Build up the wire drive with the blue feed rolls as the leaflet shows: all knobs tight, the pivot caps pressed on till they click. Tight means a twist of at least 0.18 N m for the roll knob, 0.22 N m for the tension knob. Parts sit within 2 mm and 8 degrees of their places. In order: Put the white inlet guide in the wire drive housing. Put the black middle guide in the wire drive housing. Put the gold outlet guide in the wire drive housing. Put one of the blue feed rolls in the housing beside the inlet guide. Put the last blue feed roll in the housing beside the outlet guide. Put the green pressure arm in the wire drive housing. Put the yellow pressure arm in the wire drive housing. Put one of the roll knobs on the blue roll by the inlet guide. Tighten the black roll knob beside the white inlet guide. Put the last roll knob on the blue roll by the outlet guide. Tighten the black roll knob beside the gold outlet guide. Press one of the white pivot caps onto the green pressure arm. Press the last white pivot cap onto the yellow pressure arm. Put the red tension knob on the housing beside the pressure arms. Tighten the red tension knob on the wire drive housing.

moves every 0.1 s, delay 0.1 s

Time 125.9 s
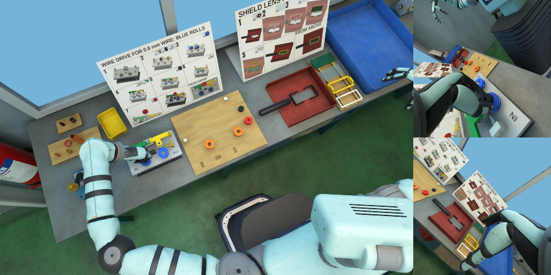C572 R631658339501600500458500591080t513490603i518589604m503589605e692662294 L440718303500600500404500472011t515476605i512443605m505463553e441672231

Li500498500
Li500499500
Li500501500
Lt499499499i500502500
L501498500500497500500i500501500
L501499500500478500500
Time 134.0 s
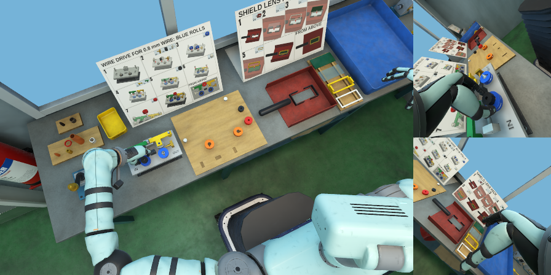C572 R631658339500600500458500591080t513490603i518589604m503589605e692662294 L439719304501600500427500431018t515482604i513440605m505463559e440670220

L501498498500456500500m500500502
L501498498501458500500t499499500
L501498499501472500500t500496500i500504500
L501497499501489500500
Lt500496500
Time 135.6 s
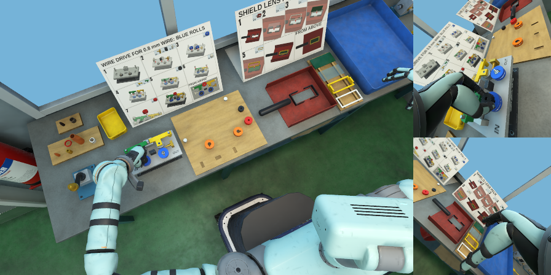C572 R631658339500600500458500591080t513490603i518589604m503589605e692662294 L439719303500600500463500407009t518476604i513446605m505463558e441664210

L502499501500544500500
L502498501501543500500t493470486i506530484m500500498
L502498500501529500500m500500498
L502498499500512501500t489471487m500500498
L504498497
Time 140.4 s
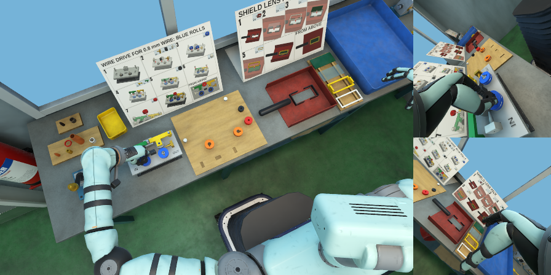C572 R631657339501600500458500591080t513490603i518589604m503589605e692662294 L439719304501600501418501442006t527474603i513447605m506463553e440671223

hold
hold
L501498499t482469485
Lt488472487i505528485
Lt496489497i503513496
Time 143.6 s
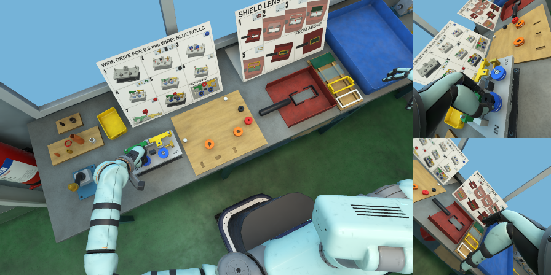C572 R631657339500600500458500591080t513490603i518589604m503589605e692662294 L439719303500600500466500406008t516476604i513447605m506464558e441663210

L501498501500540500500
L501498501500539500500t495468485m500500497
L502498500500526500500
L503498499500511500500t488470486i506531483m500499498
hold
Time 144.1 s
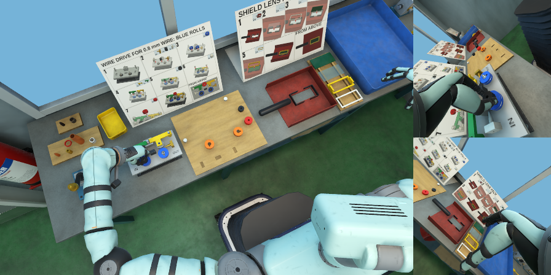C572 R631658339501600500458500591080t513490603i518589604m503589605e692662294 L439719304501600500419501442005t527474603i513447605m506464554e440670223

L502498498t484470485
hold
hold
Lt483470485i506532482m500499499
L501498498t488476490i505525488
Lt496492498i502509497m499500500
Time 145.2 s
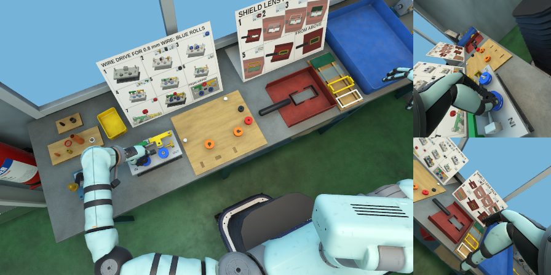C572 R631658339500600500458500591080t513490603i518589604m503589605e692662294 L439719304501600500418501443010t528476603i512444605m506463553e440671224

Lt493509501i501493500m500501505
Lt488507501i500493500m500501506
Lt490503501i500497500m500501506
L501497499t493500500m499500504
L501486499t496500500i500501500
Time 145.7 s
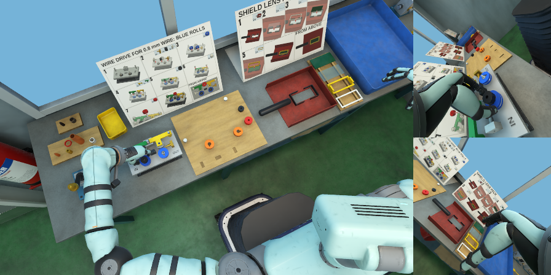C572 R631658339500600500458500591080t513490603i518589604m503589605e692662294 L439719304500600500418500443021t516484604i513437605m506464560e440671224

L504474501500499500500m500499502
L517471509500493500500
L531475518500487500500t499500500
L543485525500483500500e502488506
L550494530500481500500t499498500i500502500
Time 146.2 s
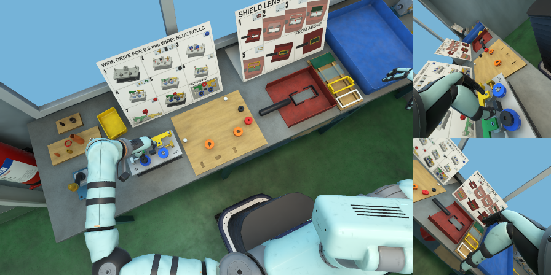C572 R631658339501600500458500591080t513490603i518589604m503589605e692662294 L448707310500600500427500432021t513484604i513438605m506463562e440666224

L552498532500480499500t500494499i501506499m500500499
L552499531501480499500t500498500i500501500m499500500
L552498531501480500500
L551498531501479500500m500500501
L551498531501479500500
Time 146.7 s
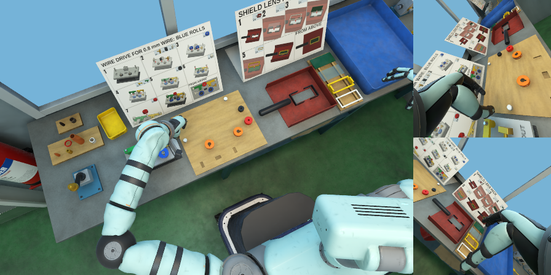C572 R631658339501600500458500591080t513490603i518589604m503589605e692662294 L476707327500600499457499410017t513481604i513440605m505463562e443662235

L552498531501480500500t500501500
L552499531501480500500
L551499531501479500500e533486549
L551498531501479500500
L551498531501480501500
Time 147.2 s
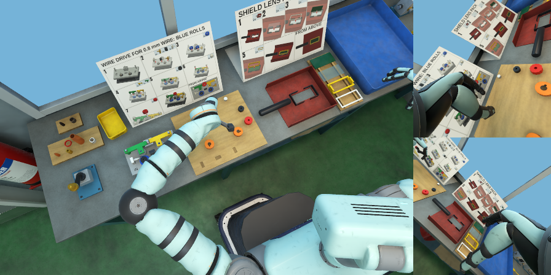C572 R632658339501600500458500591080t513490603i518589604m503589605e692662294 L504707345501600499495499400018t513482604i513439605m505463563e456656260

L550499531501480501500
L548504529501480500500
L542515524501483500500
L532527519501486501500
L519536511502491501500
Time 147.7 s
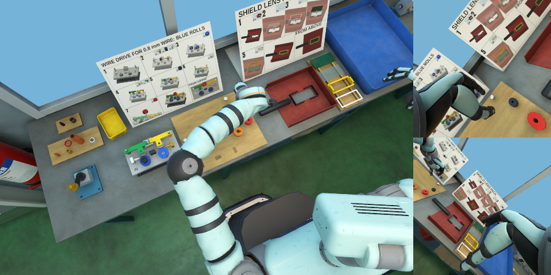C572 R632658339500600500458500591080t513490603i518589604m503589605e692662294 L529712361501600499529499404018t513482604i513439605m505463563e483653282

L508539504
L502534500501499500500
L500525499
L499513498
L500503498
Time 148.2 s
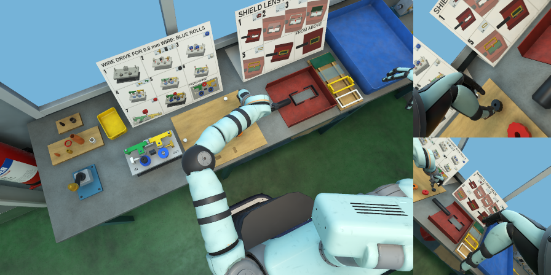C572 R631658339500600500458500591080t513490603i518589604m503589605e692662294 L533729363500600500535500406018t513482604i513439605m505463563e491664288

hold
hold
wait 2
L498499499
hold
hold
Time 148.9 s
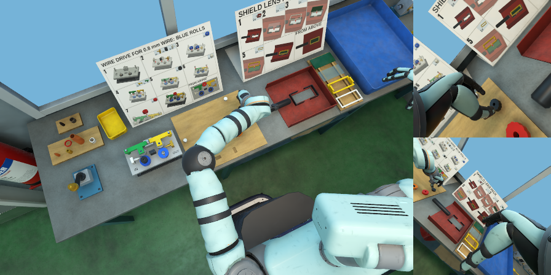C572 R632658339500600500458500591080t513490603i518589604m503589605e692662294 L533730363500600500534500406018t513482604i513439605m505463563e491664288

L499498498
hold
hold
L500507498
L500516497
L499518497e503511502
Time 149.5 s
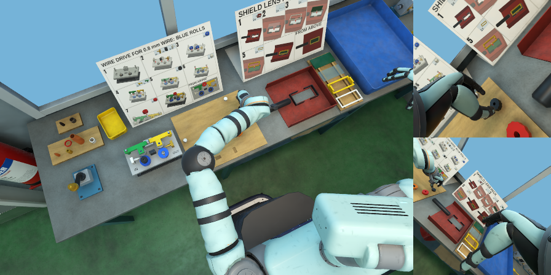C572 R632658339500600500458500591080t513490603i518589604m503589605e692662294 L532731363500600500534500406018t513482604i513439605m505463563e491665288

L499516498e504508502
L499508498
hold
hold
Lt500497500i500503500
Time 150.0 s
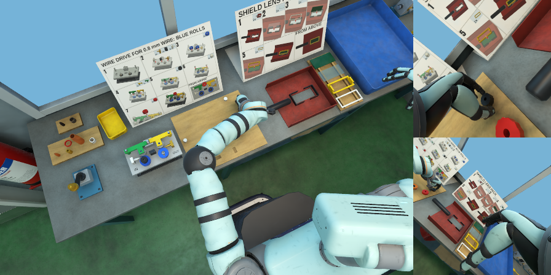C572 R632658339500600500458500591080t513490603i518589604m503589605e692662294 L532738363500600500534500406018t513482604i513439605m505463563e491668289

L500499499t500495500i500505500
Li500505500
Lt500496500i500505500
Lt500496500i500505500
Lt500497499i500504499m500500499
Lt501491498i502509497m500500498
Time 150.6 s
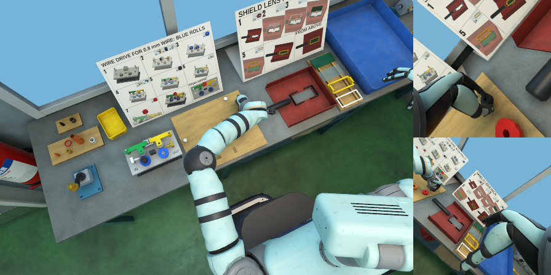C572 R632658339500600500458500591080t513490603i518589604m503589605e692662294 L532738363500600500535500406011t513478605i513444606m505463563e491669289

Lt501486496i502515495m500500497
Lt501484495i502515495
Lt502483495i502515495m500500497
hold
Lm500500497
Lt501484495
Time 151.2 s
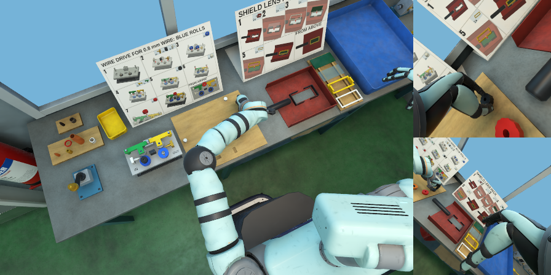C572 R632658339500600500458500591080t513490603i518589604m503589605e692662294 L532738363500600500534500406010t513477604i513446605m506463558e491669289

L499496498
L499486498m500500497
L499474499
L499463499
L499457498499500500500m500499498
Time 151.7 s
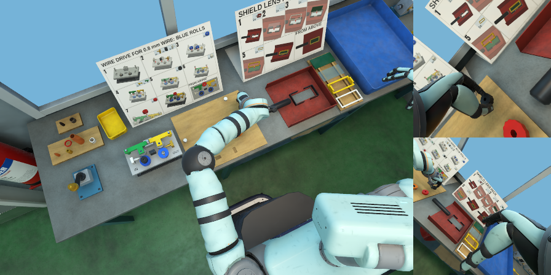C572 R632658339500600500458500591080t513490603i518589604m503589605e692662294 L532731363500600500535500406010t513477604i513446605m506463554e491665288

L494455495499497500500
L487456490500493500500
L476462482500486500500
L465471475500479500500
L457484469499475500500e482473480
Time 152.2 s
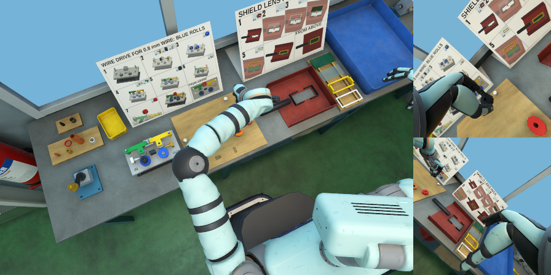C572 R632658339500600500458500591080t513490603i518589604m503589605e692662294 L525709357500600500549500413010t512477604i513446605m506462553e486651283

L452494466499472500500e483478481
L450498465499471500500e484481481
L450499465499470500500
L450499465499470501500
L451500465499470501500
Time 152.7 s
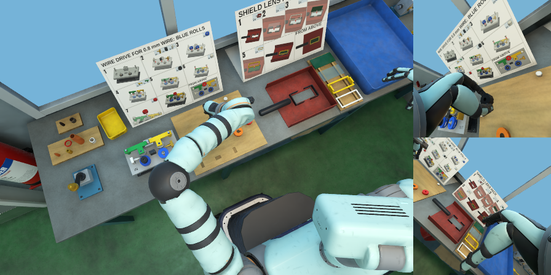C572 R632658339500600500458500591080t513490603i518589604m503589605e692662294 L499707339501600501586499449010t512477604i513446605m506462553e476639272

L451500465499470501500
L450499465499470500500
L450499464499471500500
L449500464499471501500
L451503466499471501500
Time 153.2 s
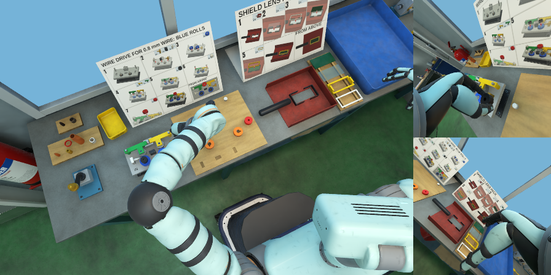C572 R632658339500600500458500591080t513490603i518589604m503589605e692662294 L472707321501600501600499501010t512477604i513446605m506462553e468632260

L456507469499474501500
L470515478499482500500
L484521488499490500500
L494515495
L498504498500499501500
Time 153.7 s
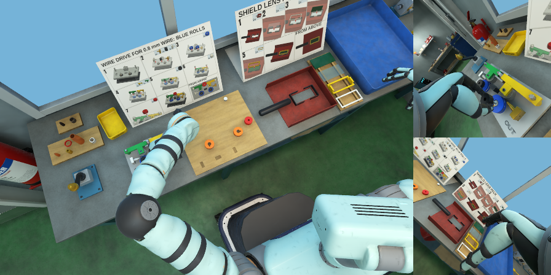C572 R632658339500600500458500591080t513490603i518589604m503589605e692662294 L456714310501600500594499534010t512477604i513446605m506462553e462634254

hold
L500499498
hold
hold
L500499499
hold
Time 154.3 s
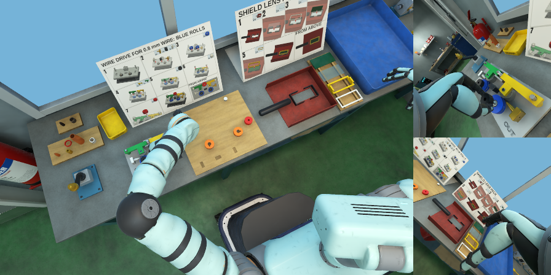C572 R632658339500600500458500591080t513490603i518589604m503589605e692662294 L456715310500600500594500535010t512477604i513446605m506462553e462634255

L500499499
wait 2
L500500499
Lt503484495
L500502499
L500505499e503501505
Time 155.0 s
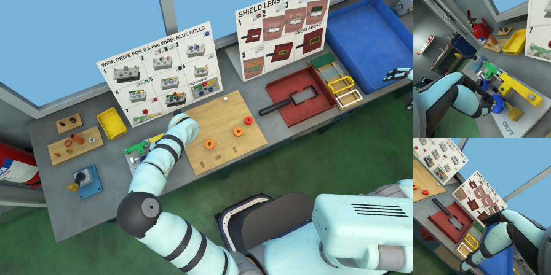C572 R632658339500600500458500591080t513490603i518589604m503589605e692662294 L456715310500600500594500535010t513477604i513446605m506462553e462635255

L499506499e503501505
L499505499
hold
hold
hold
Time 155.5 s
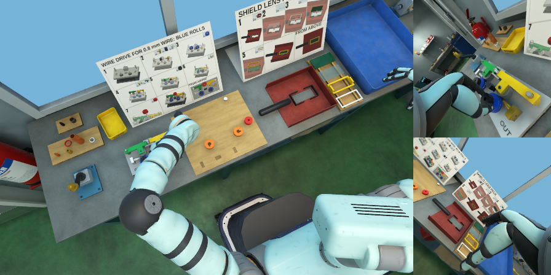C572 R632658339500600500458500591080t513490603i518589604m503589605e692662294 L456718310500600500594500535010t514477604i513446605m506462553e463635256

L499500499500522500500
L499500499500545500500
L499499499501553500500
L500499499501553499500
L500500499501553499500t500484495
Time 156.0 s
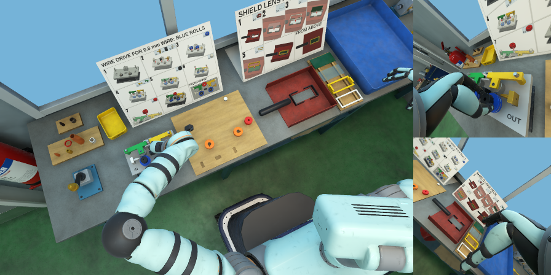C572 R632658339500600500458500591080t513490603i518589604m503589605e692662294 L456718310500600500596500473010t514476604i513445605m506462553e454638245

L500500499501554500500
L500499499501554500500e487514458
L500499499501553500500
L500499498501549499500
L500499498501545499500
